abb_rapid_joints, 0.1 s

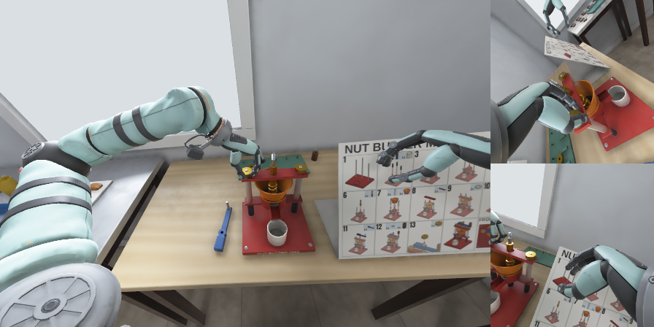R joints 91 74 -53 122 99 -61 83, 484 -73 1109, -1 51 -86, 93 32 18, 26, tips 13 20 105, 20 59 105, 6 59 105. L joints 70 87 -37 123 126 -76 25, 440 202 1044, 0 -1 -100, -59 81 0, 12, tips 21 -26 103, 19 -48 104, 3 -54 105. Torso joints 194. Base. Head 28 29. Camera 170 41 1325, 67 41 -62, 46 -88 -9
T_ROB_R: MoveAbsJ [91.0,74.5,-53.2,122.5,99.0,-60.7,83.1], vmax, fine, tool0;
T_ROB_R: g_MoveTo 26.3;
T_ROB_R: Set_thumb [13.0,19.7,104.6];
T_ROB_R: Set_index [20.4,58.7,105.3];
T_ROB_R: Set_middle [5.8,58.6,105.2];
T_ROB_L: MoveAbsJ [70.2,87.2,-36.8,123.5,125.6,-76.5,24.7], vmax, fine, tool0;
T_ROB_L: g_MoveTo 12.3;
T_ROB_L: Set_thumb [21.2,-26.0,103.2];
T_ROB_L: Set_index [18.8,-47.8,104.2];
T_ROB_L: Set_middle [3.1,-54.1,104.5];
Set_torso [194.1];
Set_base [0.0,0.0,0.0];
Set_head [28.0,29.3];

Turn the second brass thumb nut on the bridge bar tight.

T_ROB_R: MoveAbsJ [91.0,74.3,-53.2,122.4,98.9,-60.7,83.1], vmax, fine, tool0;
T_ROB_R: g_MoveTo 26.2;
T_ROB_R: Set_thumb [13.0,19.8,104.6];
T_ROB_R: Set_middle [5.8,58.0,105.2];
T_ROB_L: MoveAbsJ [70.2,87.2,-36.8,122.9,125.8,-76.7,24.2], vmax, fine, tool0;
T_ROB_L: g_MoveTo 13.9;
T_ROB_L: Set_thumb [20.2,-25.0,103.2];
T_ROB_L: Set_index [18.8,-48.8,104.2];
T_ROB_L: Set_middle [3.1,-56.1,104.5];
Set_base [0.1,0.0,0.0];
Set_head [27.9,29.3];
